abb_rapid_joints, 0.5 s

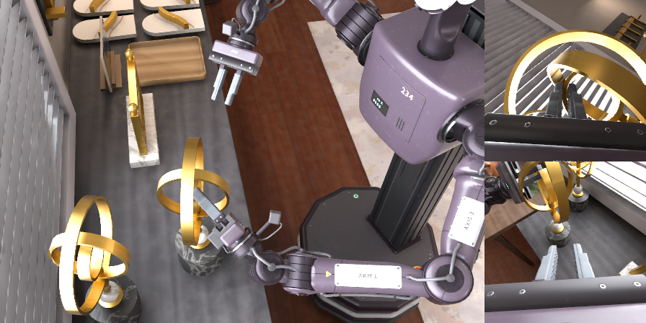R joints 138 78 -105 128 -59 10 -65, 503 -199 352, 63 46 -63, 59 -81 0, 24. L joints 64 37 -75 78 23 38 -162, 666 -3 327, 30 -86 40, -28 -49 -83, 8. Torso joints 632. Camera 875 539 1223, -30 -51 -81, -87 49 1
T_ROB_R: MoveAbsJ [138.1,77.9,-104.7,128.3,-59.5,10.4,-64.8], vmax, fine, tool0;
T_ROB_R: g_MoveTo 23.5;
T_ROB_L: MoveAbsJ [63.7,36.6,-75.4,77.7,22.6,37.8,-162.2], vmax, fine, tool0;
T_ROB_L: g_MoveTo 7.9;
Set_torso [631.9];

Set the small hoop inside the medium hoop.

T_ROB_L: MoveAbsJ [62.8,36.1,-75.6,76.8,23.2,38.6,-162.6], vmax, fine, tool0;
T_ROB_L: g_MoveTo 0.0;
